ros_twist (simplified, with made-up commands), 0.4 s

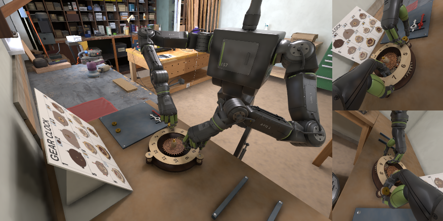R 430 -118 908, -1 0 -100, 48 88 0, 23, tips 15 27 124, 24 65 125, 7 66 126, -10 40 66, -22 39 60. L 466 47 895, 2 -1 -100, -62 78 -2, 26, tips 15 -26 125, 24 -66 125, 6 -69 125, -10 -43 56, -22 -42 51. Base. Camera 886 252 1362, -63 -55 -54, -67 75 2

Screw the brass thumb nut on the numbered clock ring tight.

right_twist: {linear: {x: 0.000, y: 0.000, z: 0.000}, angular: {x: 0.00, y: 0.00, z: 0.00}}
right_gripper: {position: 0.003}
right_thumb: {thumb_x: 0.005, thumb_y: 0.043, thumb_z: -0.013}
right_index: {index_x: -0.002, index_y: -0.024, index_z: -0.008}
right_middle: {middle_x: -0.002, middle_y: -0.020, middle_z: -0.009}
right_ring: {ring_x: 0.000, ring_y: 0.000, ring_z: -0.006}
right_little: {little_x: 0.002, little_y: 0.000, little_z: -0.007}
left_twist: {linear: {x: 0.000, y: 0.000, z: 0.000}, angular: {x: 0.00, y: 0.00, z: 0.00}}
left_gripper: {position: 0.011}
left_thumb: {thumb_x: 0.000, thumb_y: 0.000, thumb_z: 0.000}
left_index: {index_x: 0.000, index_y: 0.000, index_z: 0.000}
left_middle: {middle_x: 0.000, middle_y: 0.000, middle_z: 0.000}
left_ring: {ring_x: 0.000, ring_y: 0.000, ring_z: 0.000}
left_little: {little_x: 0.000, little_y: 0.000, little_z: 0.000}
cmd_vel: {linear: {x: 0.000, y: 0.000}, angular: {z: 0.000}}
